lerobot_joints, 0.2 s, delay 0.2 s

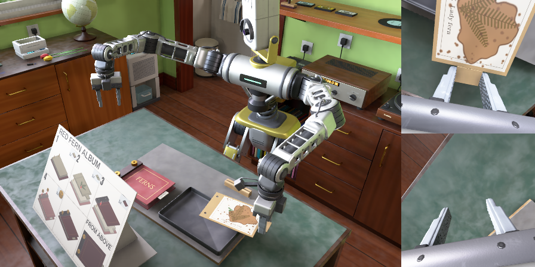R joints 122 63 -112 77 -78 100 145, 463 -443 1011, 0 0 -100, -73 68 0, 60. L joints 106 29 -123 46 -62 82 -73, 595 315 917, 0 0 -100, -99 -10 0, 39. Torso joints 340. Base. Camera 1299 576 1718, -68 -47 -56, -57 82 1
{"right_j1.pos": 122.1, "right_j2.pos": 63.3, "right_j3.pos": -112.4, "right_j4.pos": 76.6, "right_j5.pos": -78.2, "right_j6.pos": 99.6, "right_j7.pos": 144.7, "right_grip.pos": 54, "left_j1.pos": 105.8, "left_j2.pos": 29.3, "left_j3.pos": -123.2, "left_j4.pos": 46.4, "left_j5.pos": -62.4, "left_j6.pos": 82.2, "left_j7.pos": -73.0, "left_grip.pos": 35, "t1.pos": 339.7, "forward.pos": 0.0, "left.pos": 0.0, "turn_left.pos": 0.0}

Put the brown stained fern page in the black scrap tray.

{"right_j1.pos": 122.1, "right_j2.pos": 63.1, "right_j3.pos": -112.4, "right_j4.pos": 76.7, "right_j5.pos": -78.1, "right_j6.pos": 99.6, "right_j7.pos": 144.9, "right_grip.pos": 54, "left_j1.pos": 105.8, "left_j2.pos": 29.5, "left_j3.pos": -123.2, "left_j4.pos": 46.6, "left_j5.pos": -62.5, "left_j6.pos": 82.1, "left_j7.pos": -73.1, "left_grip.pos": 28, "t1.pos": 339.7, "forward.pos": 0.0, "left.pos": 0.0, "turn_left.pos": -9.3}
